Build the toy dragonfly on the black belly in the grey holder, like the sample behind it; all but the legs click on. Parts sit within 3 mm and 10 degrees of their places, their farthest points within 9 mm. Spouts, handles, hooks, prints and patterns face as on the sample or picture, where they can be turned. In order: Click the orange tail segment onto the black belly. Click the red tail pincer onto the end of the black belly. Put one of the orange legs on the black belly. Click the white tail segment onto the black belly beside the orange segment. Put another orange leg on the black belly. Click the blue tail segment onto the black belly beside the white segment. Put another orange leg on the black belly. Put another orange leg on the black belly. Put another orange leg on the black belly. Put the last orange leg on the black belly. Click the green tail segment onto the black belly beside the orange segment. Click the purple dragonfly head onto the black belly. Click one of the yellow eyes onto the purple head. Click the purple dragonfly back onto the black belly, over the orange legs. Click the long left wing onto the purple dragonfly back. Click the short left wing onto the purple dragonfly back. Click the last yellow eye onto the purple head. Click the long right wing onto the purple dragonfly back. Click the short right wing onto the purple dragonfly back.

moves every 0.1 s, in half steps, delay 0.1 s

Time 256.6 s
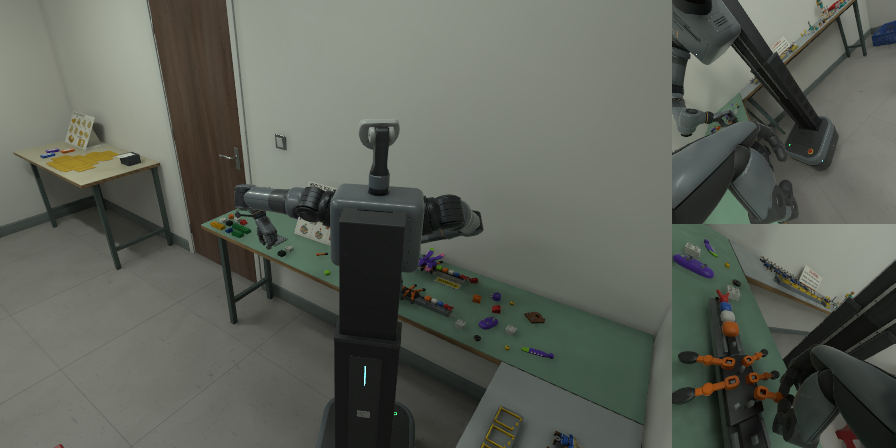C528 R561770604500600500505500400000t517533608i524550608m506545563r486543556e625685596 L416744656500600500430500571013t517474608i526433609m506456574r487460567e415658600

hold
hold
hold
R500500500500492500500
R500500500500484500500
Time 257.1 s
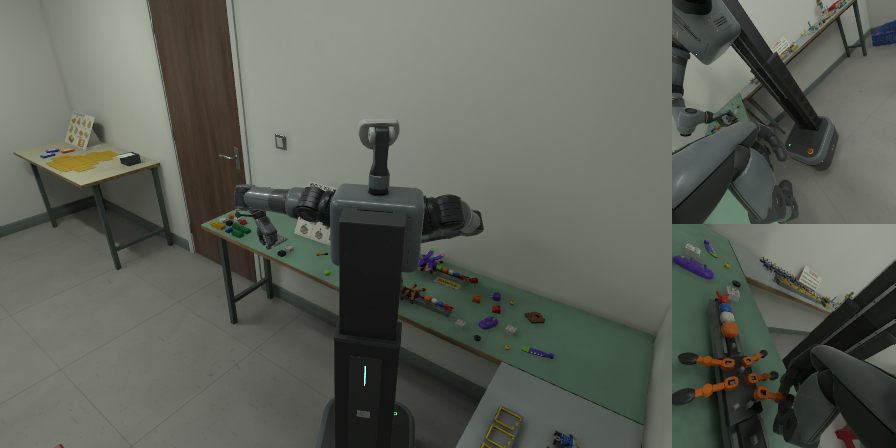C528 R561769604500600500505500400000t517533607i524549608m506545563r486543556e625685596 L416744656500600500430500571013t517474608i526433609m506456574r487460567e415658600

R500500500500486500500
R500502500
R500506500
R500508498
R500508496
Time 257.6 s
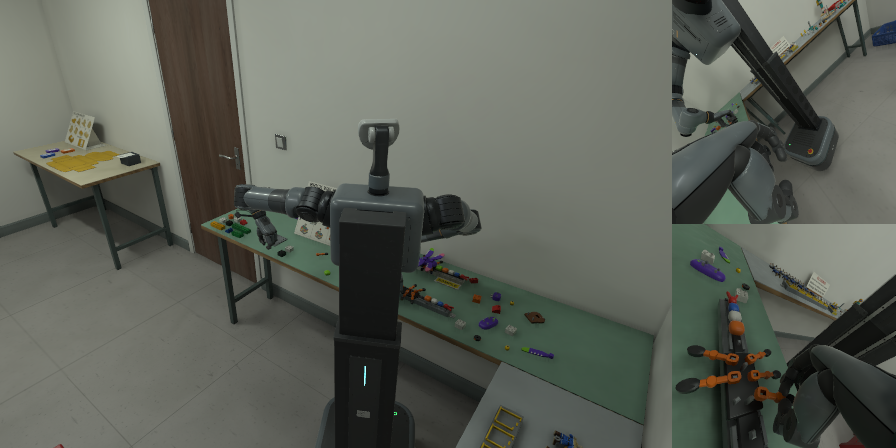C528 R561770604500600500513500401000t517533607i524549608m506545563r486543556e623685597 L416744656500600500430500571013t517474608i526433609m506456574r487460567e415658600

R500508496
R498508496
R498508496
R500506500
R502506502
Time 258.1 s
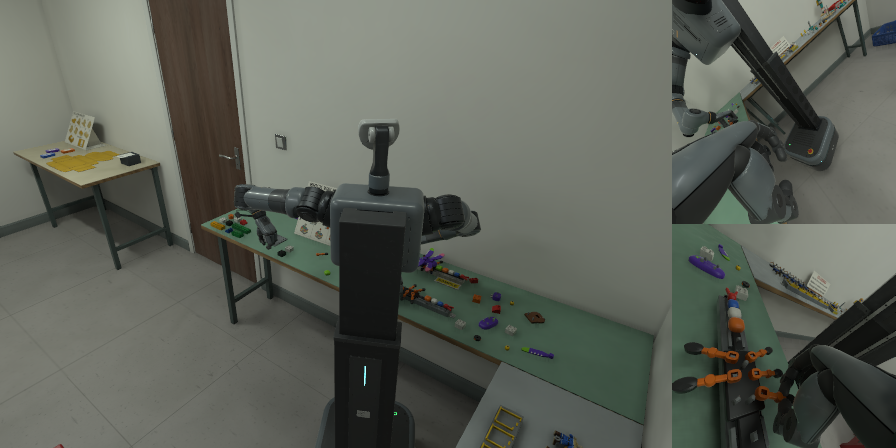C528 R561772603500600500513500401000t517533607i524549608m506545563r486543556e623686597 L416744656500600500430500571013t517474608i526433609m506456574r487460567e415658600

hold
R500504500
hold
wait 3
Rt502504499i500496498
Rt500499500i500499500
